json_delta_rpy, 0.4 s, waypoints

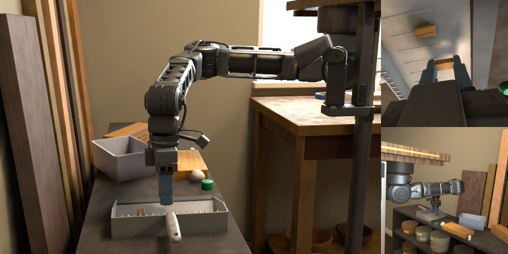R 832 237 44, -1 0 -100, 1 -100 0, 33. Camera 893 1190 422, -12 -97 -22, -99 12 0

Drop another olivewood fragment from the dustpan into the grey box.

{"arm": {"position": {"x": 20.6, "y": -61.1, "z": 57.8}, "rotation": {"roll": -0.5, "pitch": 0.1, "yaw": 2.6}, "grip": 0.00}}
